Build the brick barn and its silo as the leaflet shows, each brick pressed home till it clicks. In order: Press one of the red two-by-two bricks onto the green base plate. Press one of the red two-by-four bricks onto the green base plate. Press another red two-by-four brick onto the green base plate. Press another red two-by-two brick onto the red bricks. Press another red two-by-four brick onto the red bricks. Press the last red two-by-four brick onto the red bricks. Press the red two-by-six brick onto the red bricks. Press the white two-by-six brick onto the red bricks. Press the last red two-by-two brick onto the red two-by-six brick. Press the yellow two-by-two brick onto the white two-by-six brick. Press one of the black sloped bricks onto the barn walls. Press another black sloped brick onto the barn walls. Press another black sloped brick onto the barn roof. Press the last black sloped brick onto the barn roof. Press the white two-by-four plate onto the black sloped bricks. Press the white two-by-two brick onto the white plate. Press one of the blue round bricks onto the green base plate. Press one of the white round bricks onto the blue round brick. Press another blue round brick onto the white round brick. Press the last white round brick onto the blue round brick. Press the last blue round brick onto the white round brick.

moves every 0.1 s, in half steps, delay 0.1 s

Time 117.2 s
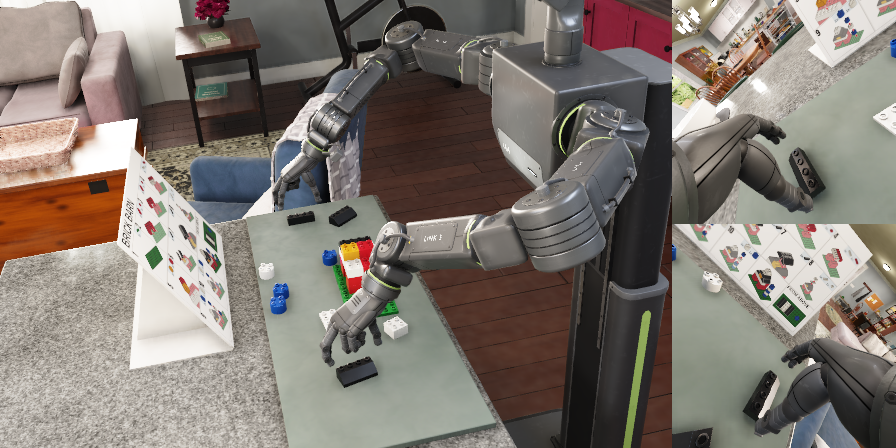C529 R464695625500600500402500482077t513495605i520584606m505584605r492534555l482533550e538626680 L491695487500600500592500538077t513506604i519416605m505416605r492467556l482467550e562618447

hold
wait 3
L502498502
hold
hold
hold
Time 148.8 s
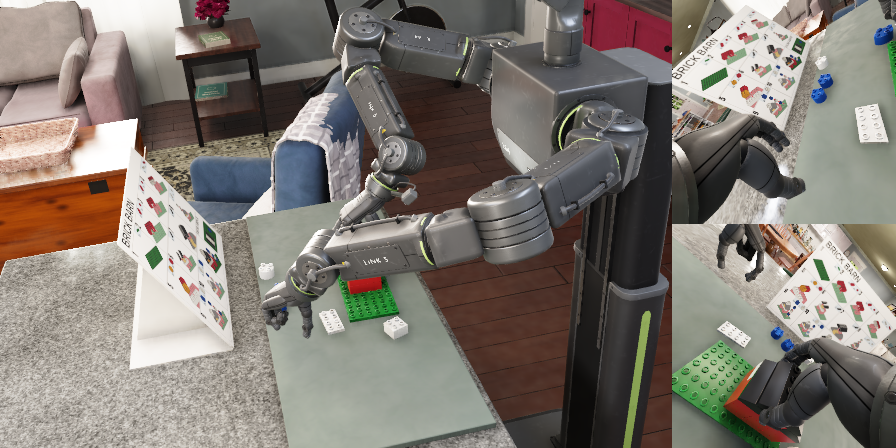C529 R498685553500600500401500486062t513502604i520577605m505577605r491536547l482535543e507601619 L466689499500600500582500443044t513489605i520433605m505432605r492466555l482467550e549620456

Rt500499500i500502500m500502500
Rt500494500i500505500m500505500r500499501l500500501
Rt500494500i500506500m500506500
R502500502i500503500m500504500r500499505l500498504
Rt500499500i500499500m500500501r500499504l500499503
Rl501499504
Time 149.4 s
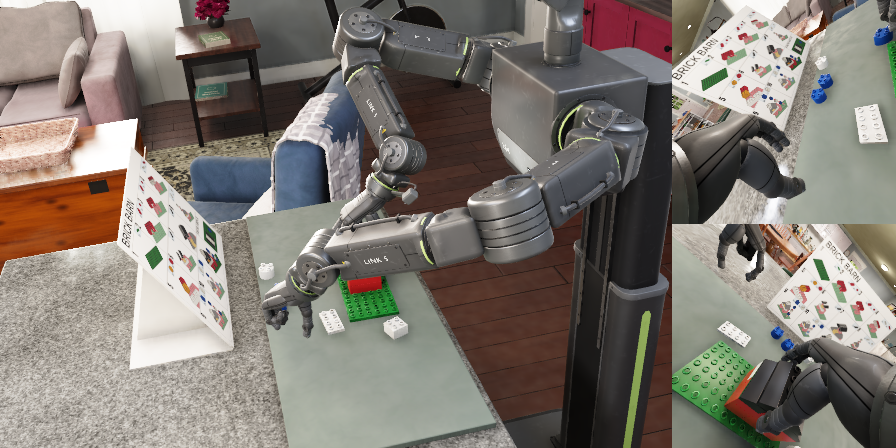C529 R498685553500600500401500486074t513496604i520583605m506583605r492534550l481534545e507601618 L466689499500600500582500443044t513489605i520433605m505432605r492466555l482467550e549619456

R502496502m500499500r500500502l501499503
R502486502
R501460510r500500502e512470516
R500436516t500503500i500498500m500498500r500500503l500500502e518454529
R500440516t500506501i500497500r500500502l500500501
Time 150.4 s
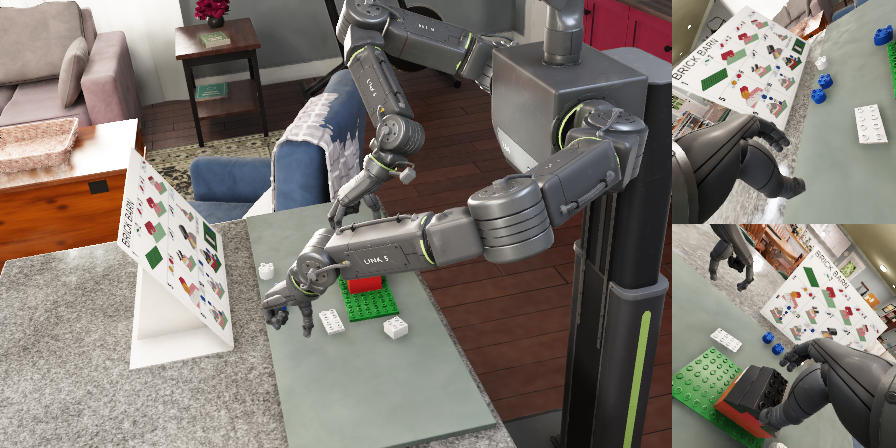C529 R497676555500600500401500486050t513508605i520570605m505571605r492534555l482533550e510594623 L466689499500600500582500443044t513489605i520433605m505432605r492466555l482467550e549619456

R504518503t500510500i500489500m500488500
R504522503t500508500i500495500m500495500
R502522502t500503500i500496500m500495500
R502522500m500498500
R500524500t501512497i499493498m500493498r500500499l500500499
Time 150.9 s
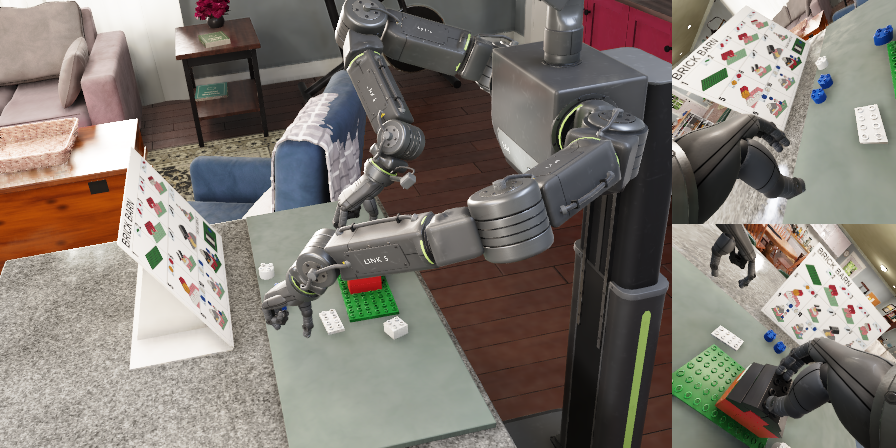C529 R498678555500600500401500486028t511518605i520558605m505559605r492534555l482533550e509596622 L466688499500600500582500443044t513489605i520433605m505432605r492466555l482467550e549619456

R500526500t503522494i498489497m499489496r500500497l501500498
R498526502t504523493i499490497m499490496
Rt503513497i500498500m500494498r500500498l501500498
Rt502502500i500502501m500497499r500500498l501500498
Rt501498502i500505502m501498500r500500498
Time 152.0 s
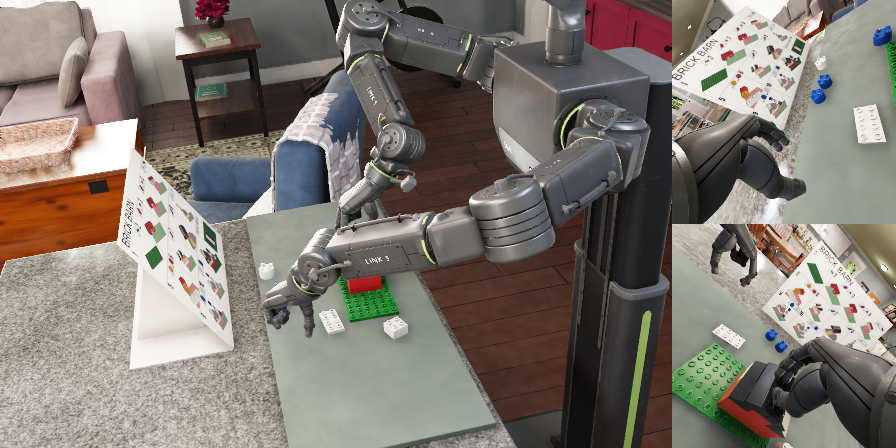C529 R498680555500600500401500486014t512529602i520555605m506556604r492535550l482534545e509597622 L467689499500600500581500442055t513494605i520427605m505427605r492466555l482467550e548620456

R502486502t500494502i500502500r500500502 L537516564500548500500
R504486503r500499502l500499502 L553516582500562500500
R504486503t500499500m500501500r500500502e506488499 L559514595500572500500
R504482503i500501500 L561516597500572500500e474534525
R502474502r500500502l500500501 L554518592502568500500e474528529
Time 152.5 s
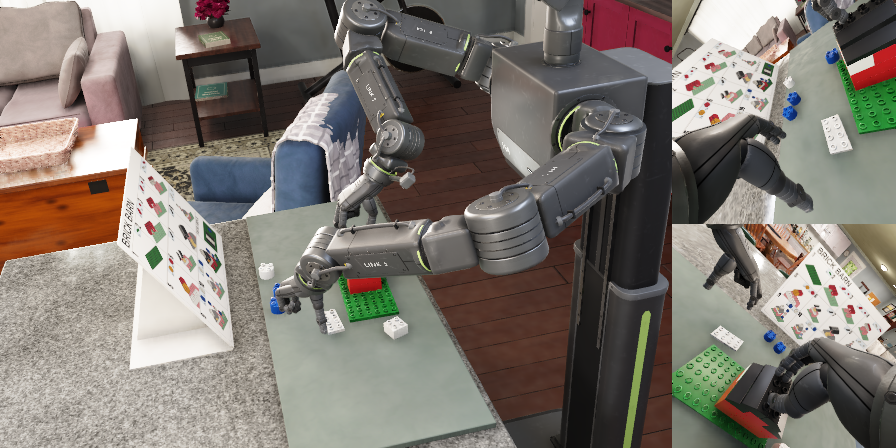C529 R497677555500600500401500486023t512522604i520557605m506557605r492534553l482533548e510595623 L474692512500600499556499417077t513505605i520416605m505416605r492466555l482467550e547626458

R502466502t500499501l500500502 L544518575502554500500e478526525
R502462500 L533516553502540500500
R504470501 L522512531500524500500
R502476500
hold
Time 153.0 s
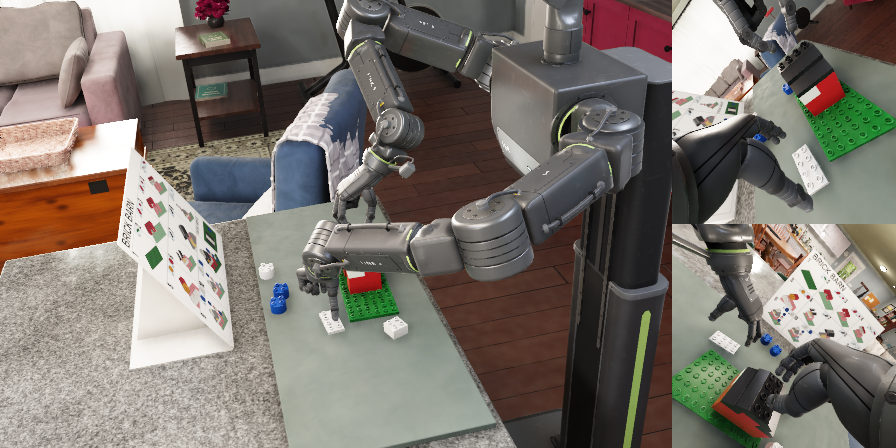C529 R498672555500600500401500486024t512521605i520558605m506558605r492534555l482533550e511591624 L481695524500600500528500404077t513505605i520416605m505416605r492466555l482467550e544629461

hold
hold
hold
L502520502
L502540502
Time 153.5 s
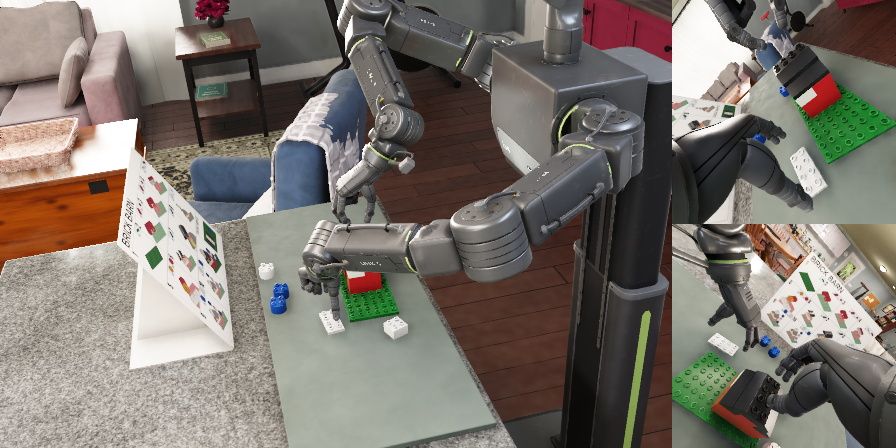C529 R497670555500600500401500486024t512521605i520558605m506558605r492534555l482533550e511590624 L481696524500600500527500404076t513505605i520416605m505416605r492466555l482467550e544629461

L502550502
L502548500
L504534499
L505522495
L508510487500500500500
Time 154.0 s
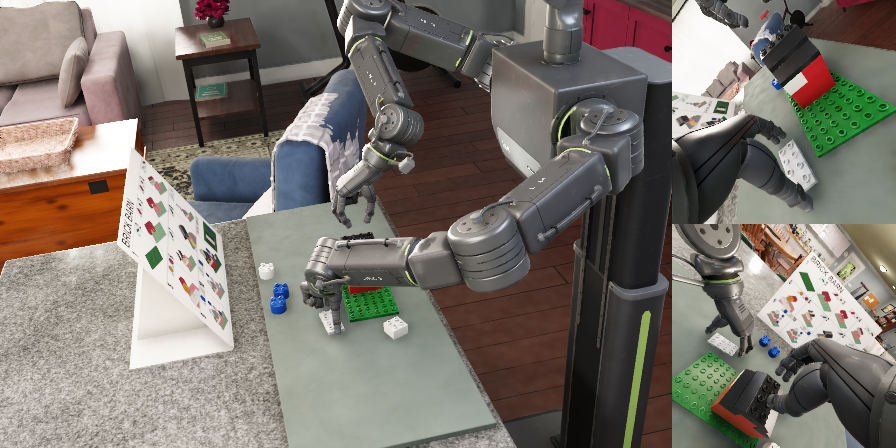C529 R497670555500600500401500486024t512521605i520558605m506558605r492534555l482533550e511590624 L481704524500600500527500404076t513505605i520416605m505416605r492466555l482467550e543634463

L509504479
L512502469
L513500463e515498482
L514500462
L511498463
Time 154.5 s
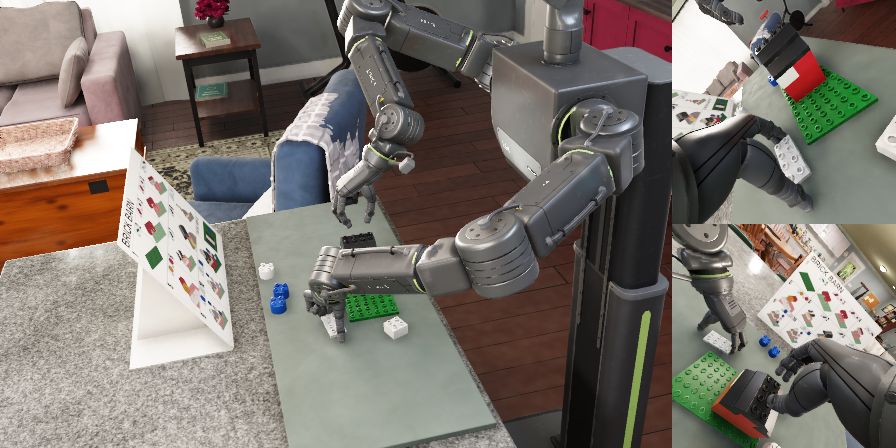C529 R497671555500600500401500486024t512521605i520558605m506558605r492534555l482533550e511590624 L483705519500600500527500404077t513505605i520416605m505416605r492466555l482467550e546635460

L510498469
L509496477
L506490489
R502500500t500498500i500502500m500502500 L505484497
R498508488500498500500t500492500i500508500m500508500 L502474500
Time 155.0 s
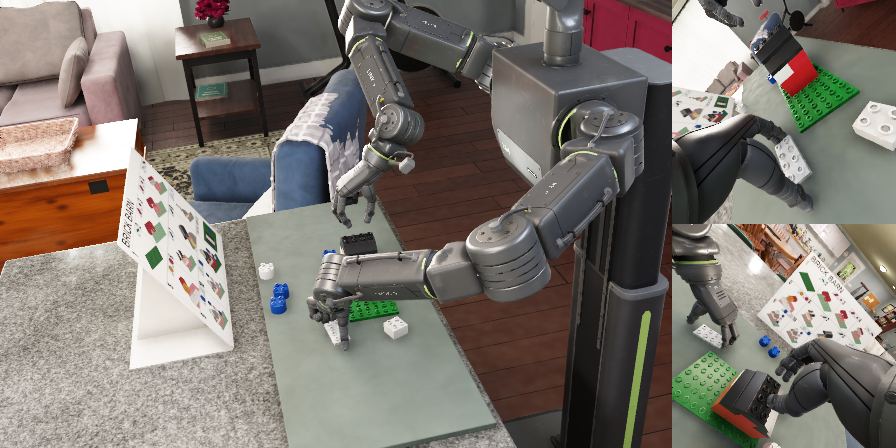C529 R497670555500600500401500486024t512521605i520558605m506558605r492534555l482533550e512591624 L484705514500600500527500404077t513505605i520416605m505416605r492466555l482467550e549635457

R492520469500496500500t500492500i500509500m500509500 L500466498500498500500t500499500i500503500m500502500
R481530435500494500500i500506500 L491462489500490500500t500493500i500509500m500508500
R469540403500490500500e483538409 L479462477500478500500t500490500i500512500m500512500
R459554373500488500500e484552385 L454462455500458500500t500491499i500511500m500512500
R456568356498484502500e483584380 L433460434500436500500t500491499i500504500m500505500e500466498
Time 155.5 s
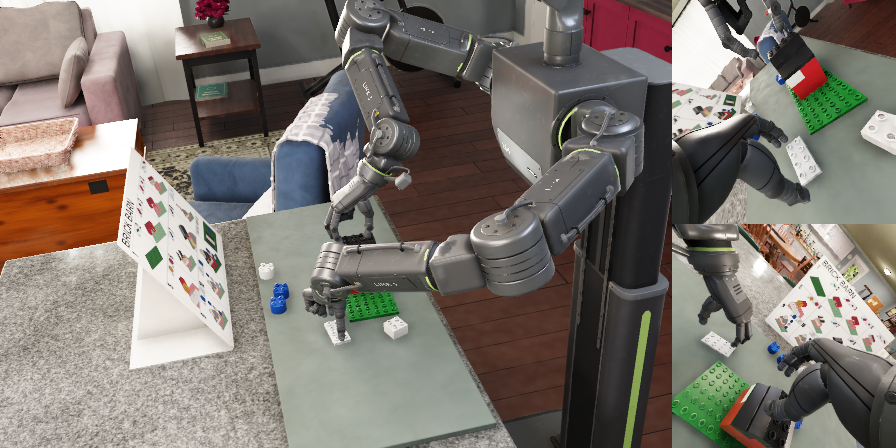C529 R493676542501600501402501482041t512513605i520566605m506567605r492534555l482533550e509596612 L481698511500600500536500407055t513496605i520428605m505428605r492466555l482467550e550631455

R456578354498484502500e486608385 L416456420500422500500t500497500i500504500m500504500e497460504
R458584365498486502500e493618394 L411450417500418500500i501500500m500501500e491456505
R468586395498490502500e500618417 L423454431500430502500t500493500i500504500m500505499r500500499l500500499e487462506
R478582426498492502500e502612446 L443464447500446502500t500499500i500501500m500501500r499500500l501500500
R490560458e502584472 L468478469t500496500i500503500m500503500
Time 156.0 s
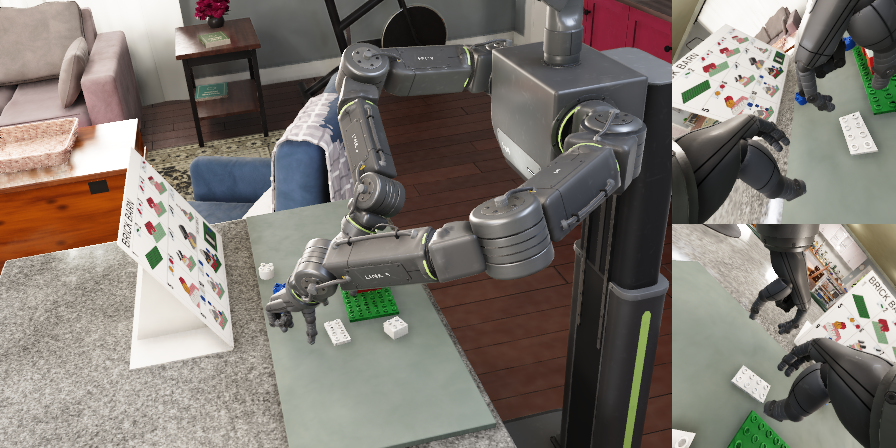C529 R485691519501600501403501474041t512513605i520566605m506567605r492534555l482533550e507612595 L467690497501600500573500432044t513489605i520432605m505433605r492466555l482467550e549625455

Lt500501500i500499500m500499500
R501514494 L496494497i500499500
R500504500498500502500 Li500499500
R502502502
L502498502
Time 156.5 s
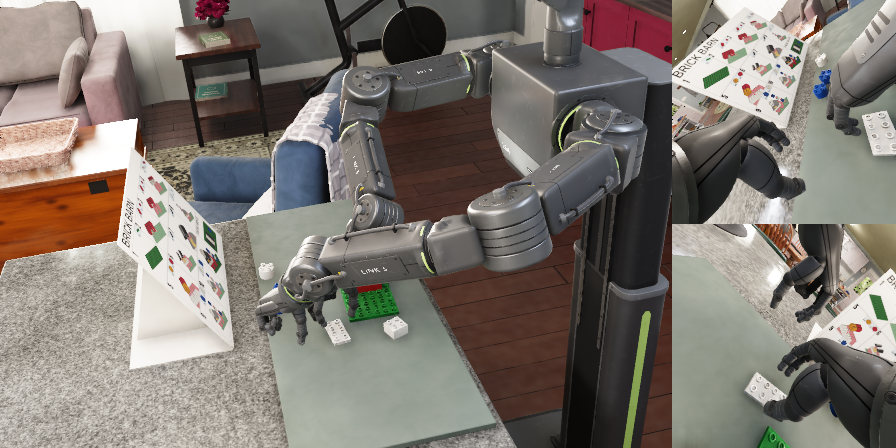C529 R484697515500600501404500473041t512513605i520566605m506567605r492534555l482533550e508622591 L464689494500600500579500439045t513489605i520432605m505432605r491466555l482467550e549622456

hold
Rt500497500i499504501m499496498
Rt500490500i497511501m499485490 L502498502500498500500
Rt500483500i495518500m499474476
Rt501481499i495517498m500476465
Rt501486498i496511497m501488471
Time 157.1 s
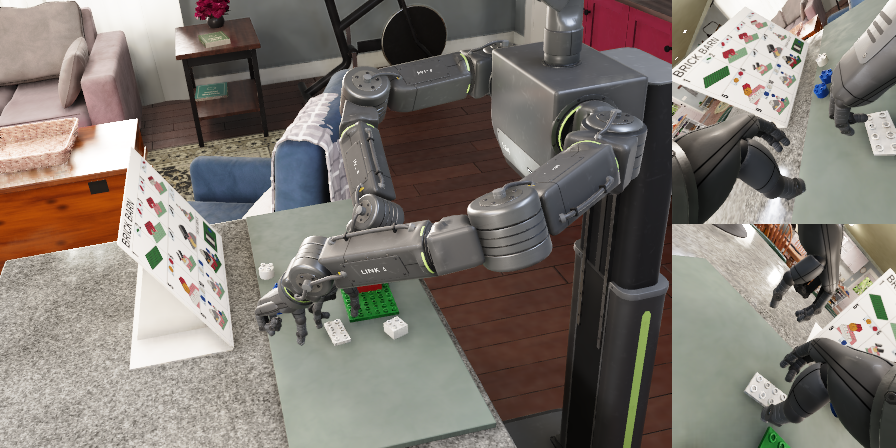C529 R484697515500600500404500473052t512499605i516582606m504545587r492534555l482533550e508622591 L464689494500600500580500440045t513489605i520432605m505432605r491466555l482467550e549622456

Rm501496483 L503498505
Rm500499493
Rm500499497
Rt499502501i499497501
R501500504t499508501i499492496
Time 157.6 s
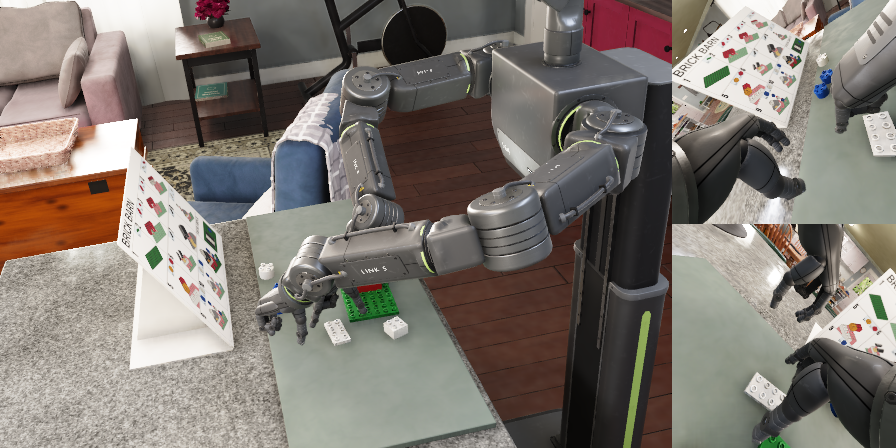C529 R484697515500600500404500473060t513489603i513586605m505537563r492534555l482533550e508622591 L464689495500600500580500440045t513489605i520432605m505432605r491466555l482467550e549622456

R501502504500498500500t500511498i500489491e497516506
R501504506t500512494i500490488e496524512 Le498506502
R501504506500496500500i501491490e496526514 L502498502
R501504506i500497494
R501510506500496500500i500497497
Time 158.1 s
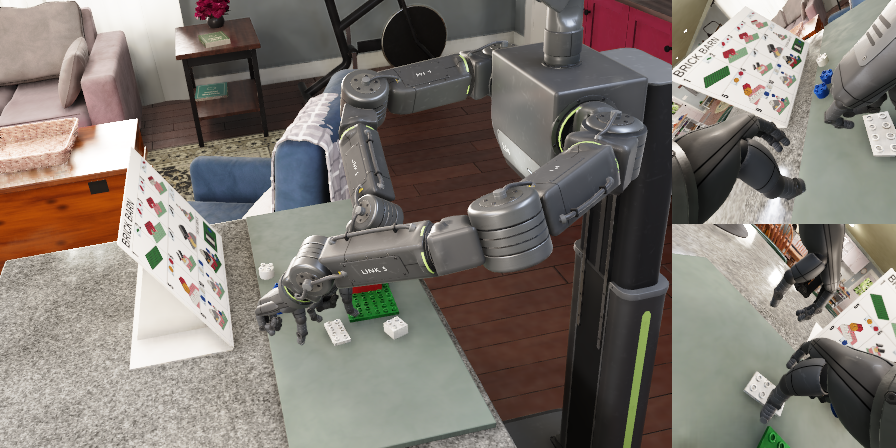C529 R484698516500600500404500471030t516510604i513569593m505537563r492534555l482533550e507626593 L464689494500600500580500440045t513489605i520432605m505432605r491466555l482467550e549622456

R501530506t500496489
R501554504t499500488i500498500
R502564502e507554495
R502556502t500505495i500497500e507558497
R502536502t501510497i501492500e506546503
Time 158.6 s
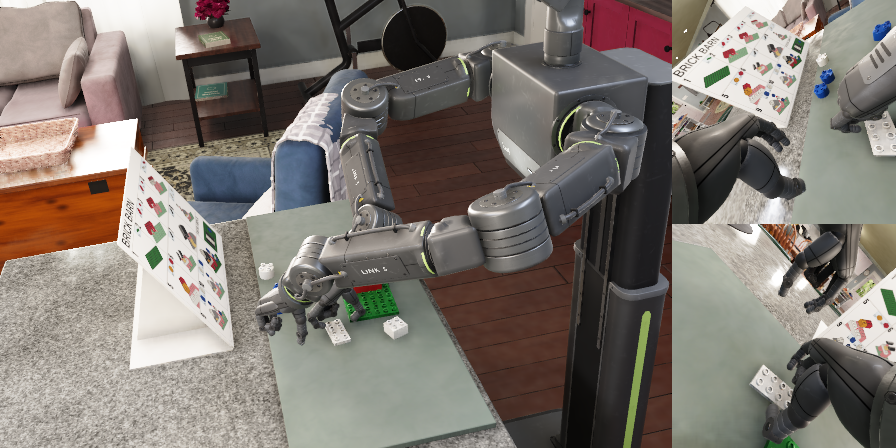C529 R484705516500600501405500470031t513508593i513567591m505537563r492534555l482533550e508633593 L464689494500600500580500440045t513489605i520432605m505432605r491466555l482467550e549622456

Rt501511498i501489500
Rt501511499i500495500
Rt501508500i501495500
Rt499497500i500498499m500500499
R502502502t500498499i501495498m500500497r500500498l500500498
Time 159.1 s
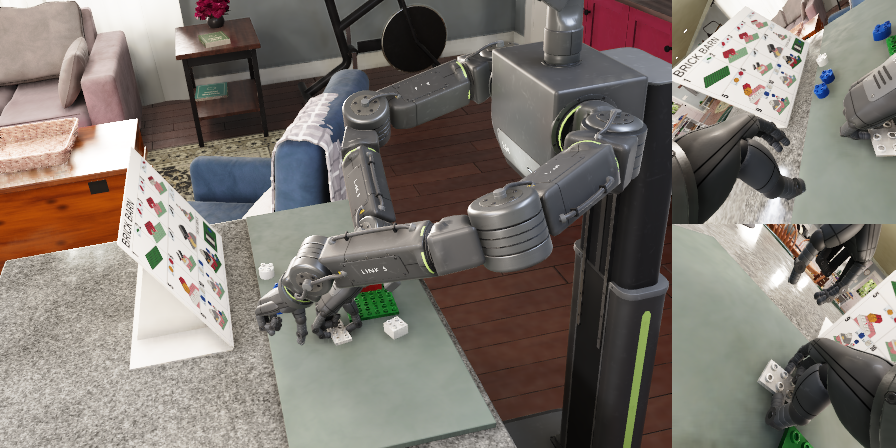C529 R484709516500600500405500470016t514519591i514559592m505537562r492534555l482533550e508636594 L464689494500600500580500440045t513489605i520432605m505432605r491466555l482467550e549622456

Rt500500499i501494497l501500498
Rt500504499i501494498m500500497r500500497
Rt501506499m500500497l501501498
R502498502i501494499r500500498
R502490502m500500497r499500498l500500498
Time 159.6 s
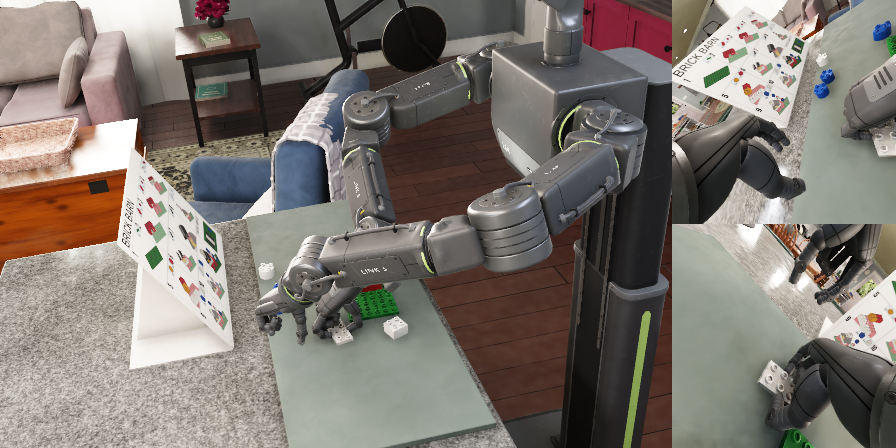C529 R484709516500600500405500470017t514518591i514557591m505537558r492534552l483533547e508636593 L464689494500600500580500440045t513489605i520432605m505432605r491466555l482467550e549622456

R501478504t500504498i501493498r499500498l500500498
R501454504500498500500
R503430508500494500500m500500498r500501498l500500498
R509412521500480500500e484442544
R515404538500464500500e480432570
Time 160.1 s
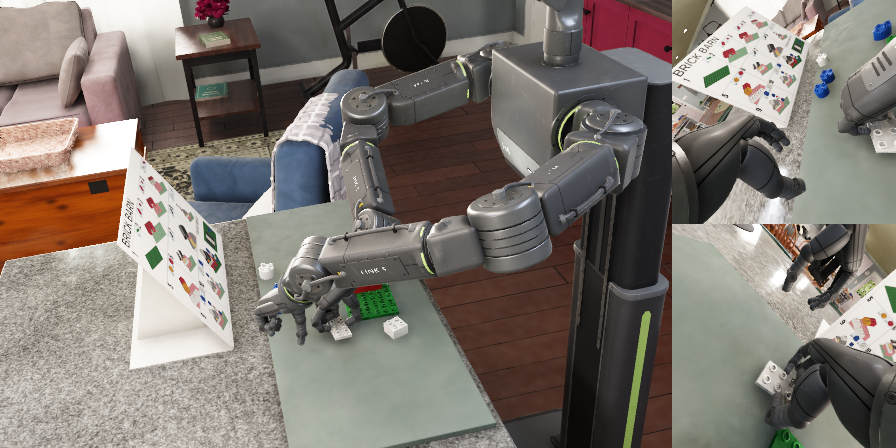C529 R484702516500600500405500468016t514518591i514558592m505537555r492534549l482534545e506631597 L464689494500600500580500440045t513489605i520432605m505432605r491466555l482467550e549622456

R520402559498444500500m500501498r500501498l500501499
R526402576500428500500
R528400587500418500500e497422639
R531404593500412500500e509424639
R531426593498410498500e518440632
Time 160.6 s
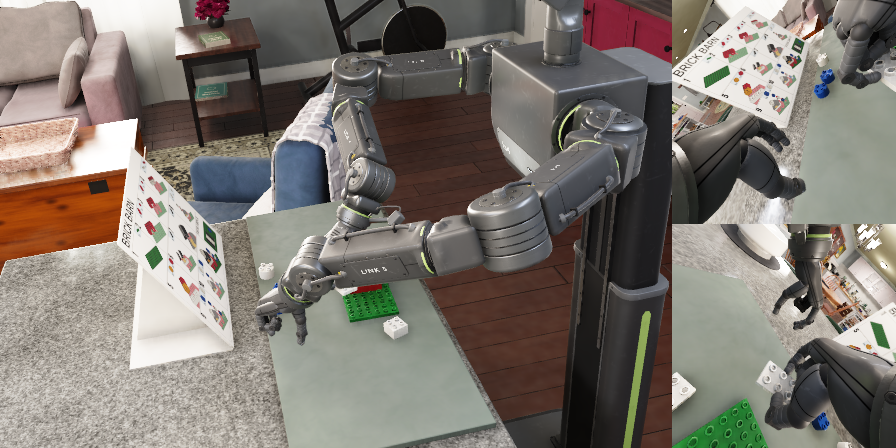C529 R487685527500600500422500438017t514518591i514558592m505538552r492535547l482534543e504619614 L464689494500600500580500440045t513489605i520432605m505432605r491466555l482467550e549622456

R534450592498410498500
R532474591498410498500
R530486591498410500500
R528494589498412500500
R527498583498418500500
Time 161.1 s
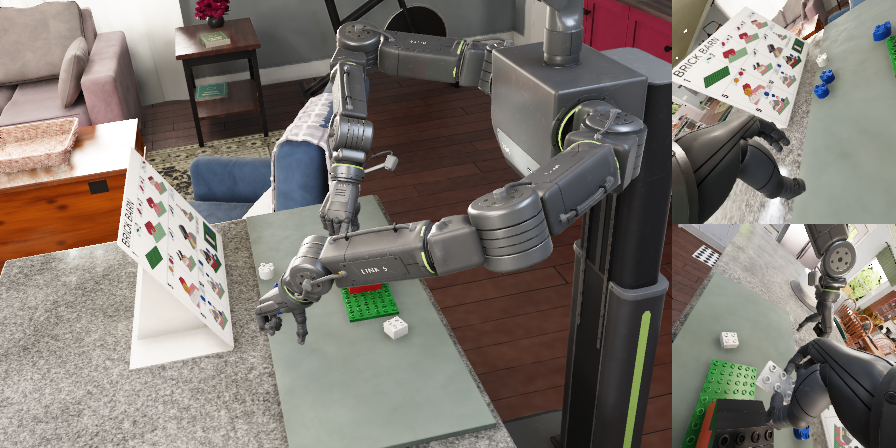C529 R494676546500600501476501403017t514518591i514558592m505538552r492535547l482534543e509612641 L464689495500600500580500440045t513489605i520432605m505432605r491466555l482467550e549623456

R523500566498434498500
R518502547498452498500
R512514528498470498500
R508526515
R505528507
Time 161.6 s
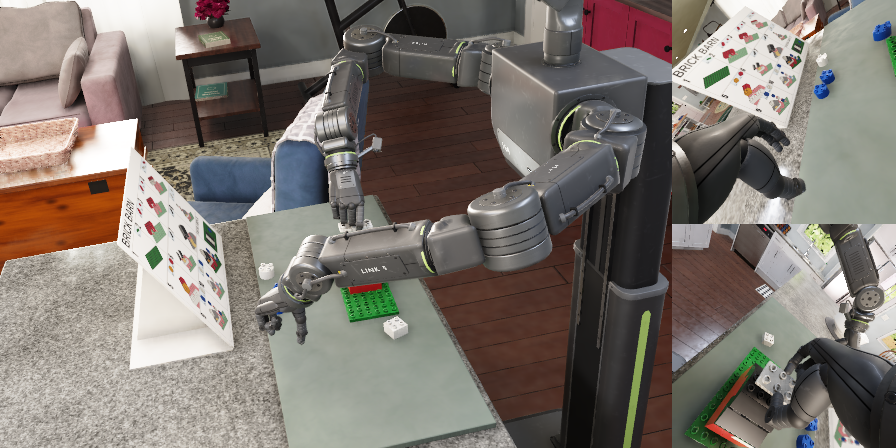C529 R497677557500600500513500401017t514518591i514558592m505538552r492535547l482534543e511618649 L464689495500600500580500440045t513489605i520432605m505432605r491466555l482467550e549623456

R502526502
R502518500
R502514500
R502510500
R502508500e498498498
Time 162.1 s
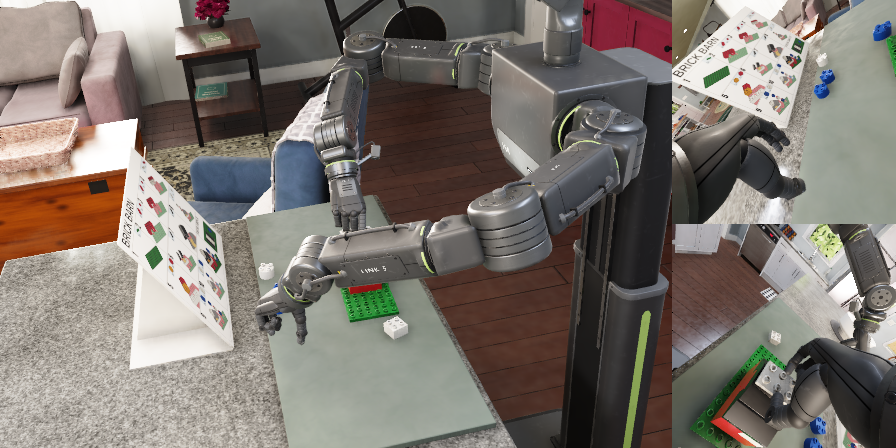C529 R497681557500600500514500401017t514518591i514558592m505538552r492535547l482534543e511621649 L464689495500600500580500440045t513489605i520432605m505432605r491466555l482467550e549622456

hold
hold
hold
hold
R504498503500502500500t499506497i502490496m500500501
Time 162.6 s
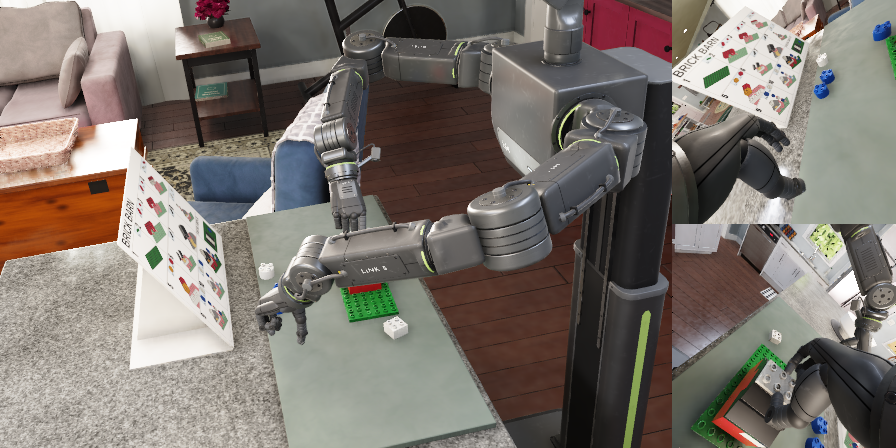C529 R497682557500600500514500401017t515518591i514558592m505538552r492535547l482534543e511620649 L464689495500600500580500440045t513489605i520432605m505432605r491466555l482467550e549622456

R506496503t499513495i503484493m500500502r500500501
R506498503500504500500t500519492i504479488m500500501
Rr500501500
R506500501500500502500t501521490i504478487m500500499l500501500
R506500503500496500500t501520490i504478488
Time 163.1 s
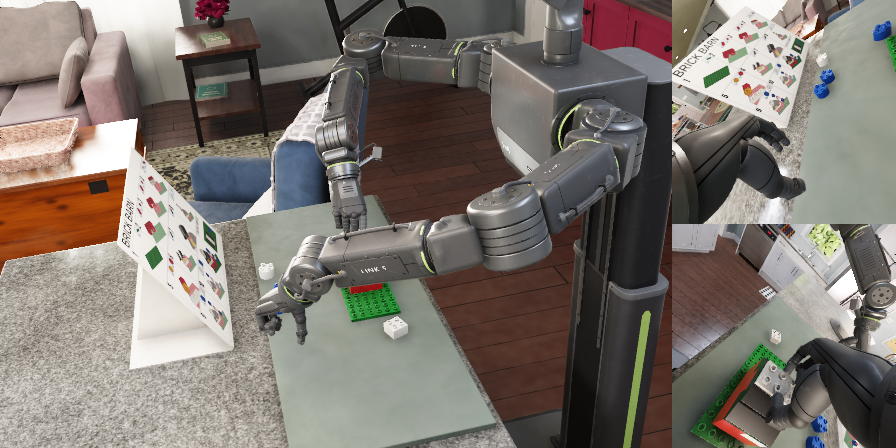C529 R498682557500600500513500401017t514518592i515557592m505538553r492536548l482535543e511620649 L464689495500600500580500440045t513489605i520432605m505432605r491466555l482467550e549622456

R504500503500500500500t502520491i504479489
R500500502500504500500
R498500500500502500500t501518491r500500499
R498500498500496500500t501518492i504480490
R502502498500498500500t501517492i504481490
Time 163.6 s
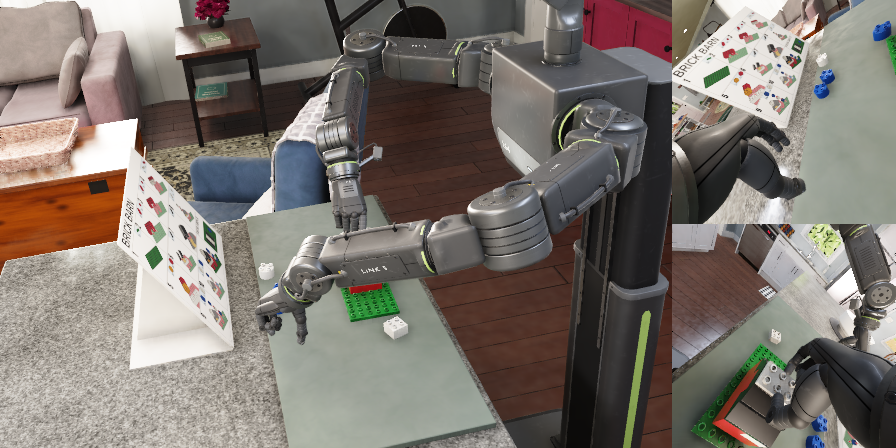C529 R498682557500600500513500401017t513518592i514557592m505538553r492536547l481535543e511620649 L464689495500600500580500440045t513489605i520432605m505432605r491466555l482467550e549622456

R504502499500504500500
R504504501500504502500t501516493i504482491
R504504503500498500500t501512496i503486494
Rt500504499i499494498
R502502502500496500500t500499501i494501500
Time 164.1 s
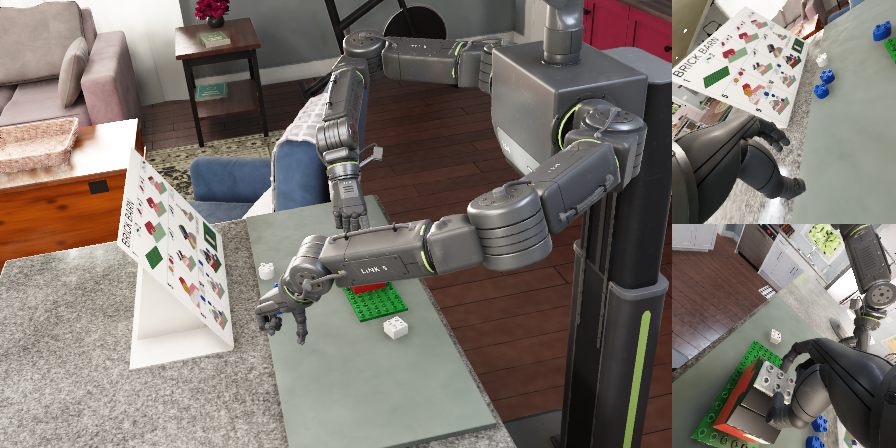C529 R498682557500600500513500401016t512519591i517557593m505538553r492536547l481535543e511620649 L464689495500600500580500440045t513489605i520432605m505432605r491466555l482467550e549622456

R500498502t501498501i497501500
R500492502t501497500i499502499
R500482502t501496500i499503499
R500472502t500497500
R500472502t500497500i499505500m500499503r500500501l500500501
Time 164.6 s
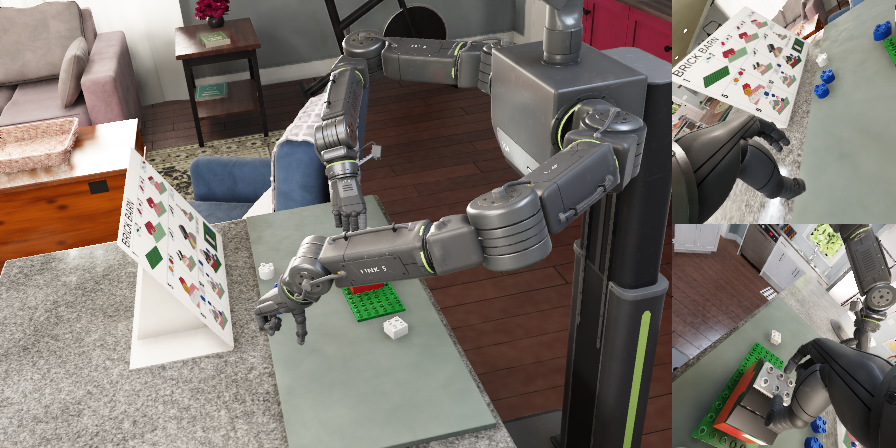C529 R497680557500600500514500401021t513515591i514560592m505538553r492536547l481535543e511620649 L464689495500600500580500440045t513489605i520432605m505432605r491466555l482467550e549622456

Rt500500499m500499506r500498505l501498503
R502488500i500502499m500499506r500499504l500499503
Rm500500505r500497504l501498504
Rm500500504r500498503l500499503
Rt500503500i500497500m500500503r500499504l501499504
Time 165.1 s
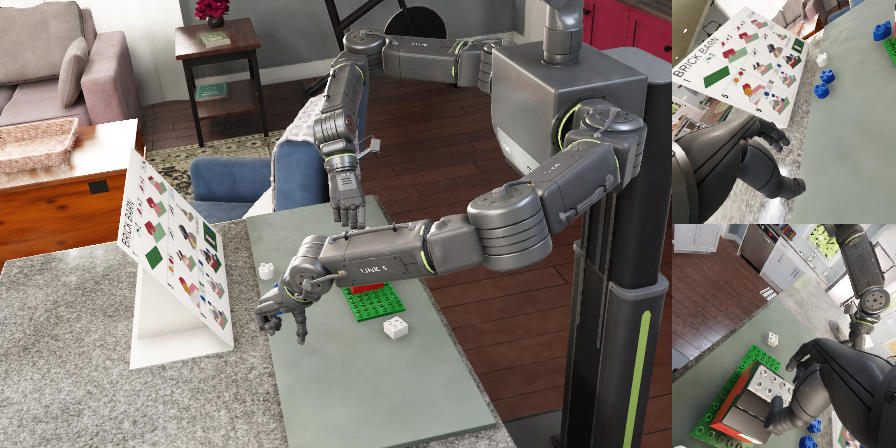C529 R497677557500600500514500401023t513515590i514564591m505537560r492534552l482533547e511619650 L464689495500600500580500440045t513489605i520432605m505432605r491466555l482467550e549622456

R502500500t501508500i501492500r500501503l500500502
Rt501511500i501489500
R502502500t501509500i501495500
Ri500495500
Rt500499499i501495498m500500499r500500499
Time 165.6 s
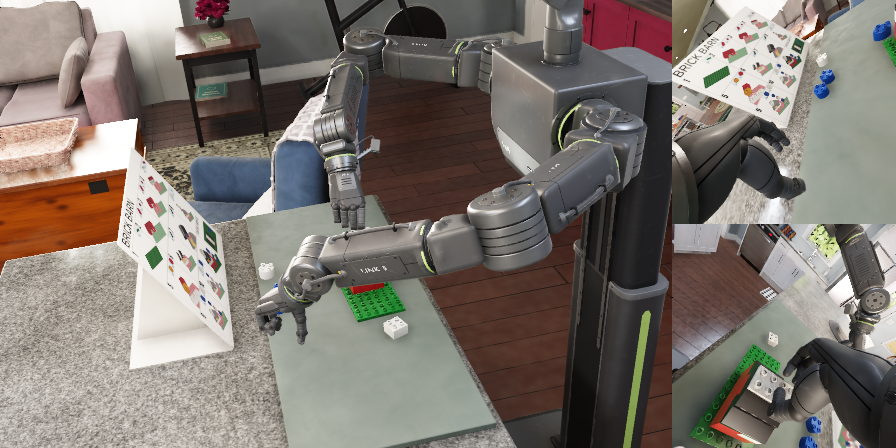C529 R497678557500600500514500401007t515526591i515554591m505536562r492534555l482533550e511619649 L464689495500600500580500440045t513489605i520432605m505432605r491466555l482467550e549622456

Rt499494500i500498500m500501500r499500500
Rt499500500m500500501
Rt500504499i500496499m501500500
Rt502513494i503488493m500500497r500500498l501500498
Rt501502500i500501500m499500500r501500500l501500500
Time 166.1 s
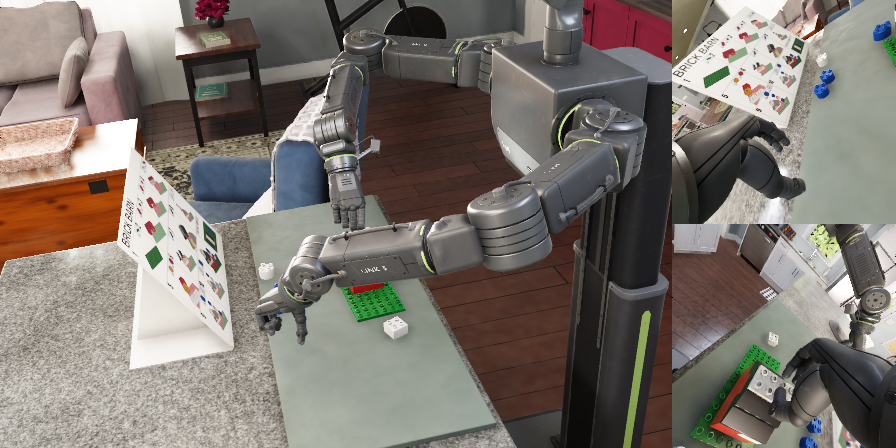C529 R497678557500600500514500401004t514527590i515550590m506537562r491534555l482533550e511619649 L464689495500600500580500440045t513489605i520432605m505432605r491466555l482467550e549622456

Ri498505503m499500501l500500501
Rm500500502l500500501
R502504502
R502510502
R502520502
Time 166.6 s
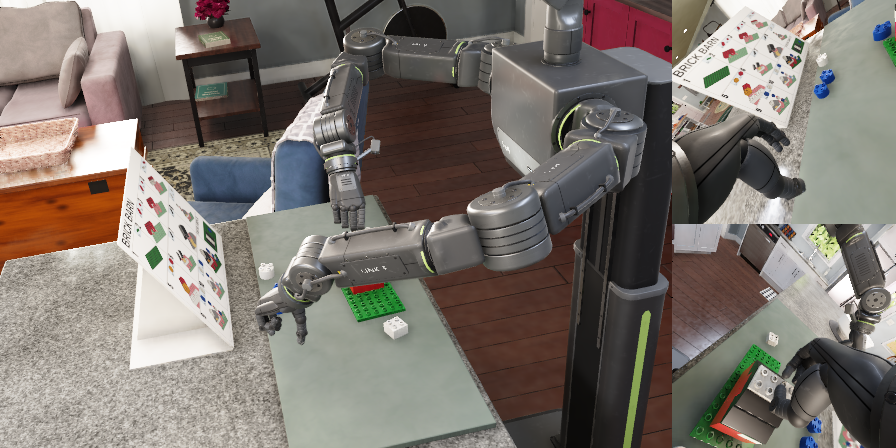C529 R497678557500600500514500401004t515527590i515552592m505537562r492534555l482533550e511619649 L464689495500600500580500440045t513489605i520432605m505432605r491466555l482467550e549622456

R504526501e497508493
R504528501
R502528500
R504532501
R502534500t499499503
